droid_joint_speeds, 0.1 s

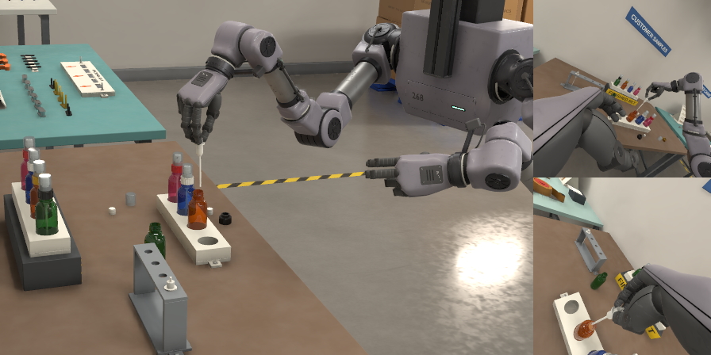R joints 59 -13 81 -8 -101 -7, 677 -167 240, 5 -4 -100, 98 18 4, 5, tips 15 35 124, 21 56 125, 5 54 126, -12 43 55, -28 40 51. L joints 25 42 115 100 -71 45, 501 202 251, -26 -90 -34, -96 27 0, 62, tips 15 -8 124, 24 -86 126, 5 -85 125, -11 -40 66, -27 -37 59. Torso joints 388. Base. Camera 1725 1181 787, -64 -69 -35, -75 66 5

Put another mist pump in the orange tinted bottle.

[-0.20, -0.06, 0.15, -0.12, 0.19, -0.08, 1.00, 0.000, 0.000, 0.000, 0.000, 0.000, 0.000, 0.000, 0.000, 0.000, 0.000, 0.000, 0.000, 0.000, 0.000, 0.000, -0.01, 0.01, 0.01, 0.00, 0.01, 0.00, 0.35, 0.000, 0.000, 0.000, 0.000, 0.000, 0.000, 0.000, 0.000, 0.000, 0.000, 0.000, 0.000, 0.000, 0.000, 0.000, 0.000, 0.000, 0.000, 0.00]
